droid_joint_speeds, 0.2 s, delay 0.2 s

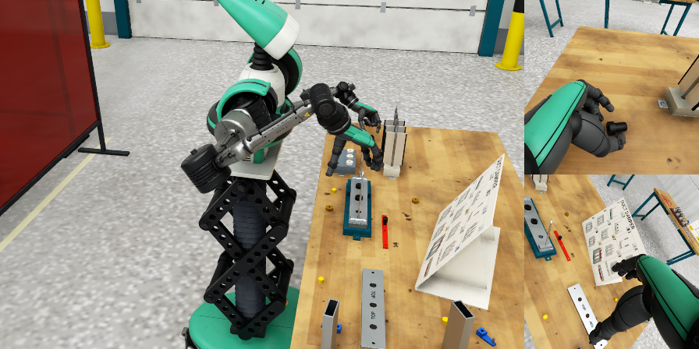R joints 119 106 -81 113 113 -92 -22, 313 -429 382, -2 0 -100, 82 57 -2, 96, tips 15 -12 123, 21 106 124, 4 106 125, -13 107 122, -28 104 102. L joints -3 35 45 74 77 -76 -16, 386 556 49, 22 -62 -75, -94 -33 0, 25, tips 15 -19 124, 15 -75 125, 7 -43 74, -10 -40 66, -22 -39 60. Torso joints 345. Base. Camera 310 -1621 1012, -16 86 -49, 98 18 0

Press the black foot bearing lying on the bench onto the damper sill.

[0.00, 0.00, 0.00, 0.00, 0.00, 0.00, 0.00, 0.00, 0.000, 0.000, 0.000, 0.000, 0.000, 0.000, 0.000, 0.000, 0.000, 0.000, 0.000, 0.000, 0.000, 0.000, 0.000, 0.03, 0.03, -0.01, -0.07, 0.02, -0.02, -0.05, 0.74, 0.000, 0.000, 0.000, 0.000, 0.000, 0.000, 0.000, 0.000, 0.000, 0.000, 0.000, 0.000, 0.000, 0.000, 0.000, 0.000, 0.000, 0.000, 0.00]
